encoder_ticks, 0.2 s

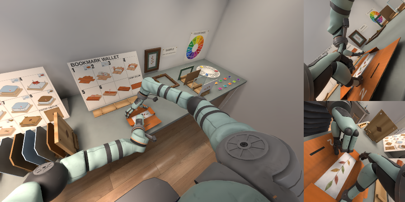R joints 51 45 -42 68 120 -91 -43, 522 -230 14, -6 -8 -99, 0 100 -8, 81, tips 13 -31 89, 17 109 90, 4 111 91. L joints 67 -3 -89 71 4 -74 119, 465 -219 21, 50 -25 -83, -74 37 -56, 0, tips 14 -20 102, 16 -27 66, 5 -30 61. Torso joints 251. Base. Camera 124 -46 579, 57 -41 -72, -53 -85 6
2628,2558,1573,2821,3413,1007,1560,81,13,-31,89,17,109,90,4,111,91,2809,2016,1033,2856,2092,1205,3404,0,14,-20,102,16,-27,66,5,-30,61,251,0,0,2048

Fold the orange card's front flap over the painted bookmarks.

2615,2566,1599,2810,3446,1003,1524,81,13,-31,88,18,109,90,3,111,91,2807,2011,1028,2842,2084,1213,3410,3,13,-14,104,16,-27,67,5,-29,61,251,0,0,2048
